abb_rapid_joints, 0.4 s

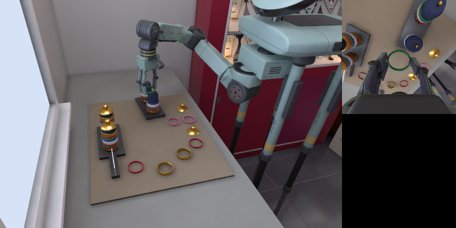R joints 67 113 -67 103 -62 105 -76, 652 -71 187, 0 0 -100, -86 -51 0, 58. Torso joints 615. Base. Camera 811 860 691, -23 -79 -56, -97 25 4
MoveAbsJ [67.1,112.6,-67.5,103.0,-62.0,104.7,-76.2], vmax, fine, tool0;
g_MoveTo 57.7;
Set_torso [614.6];
Set_base [0.0,0.0,0.0];

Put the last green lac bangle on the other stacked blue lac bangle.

MoveAbsJ [75.9,109.7,-67.1,108.0,-63.4,104.2,-80.9], vmax, fine, tool0;
g_MoveTo 48.3;
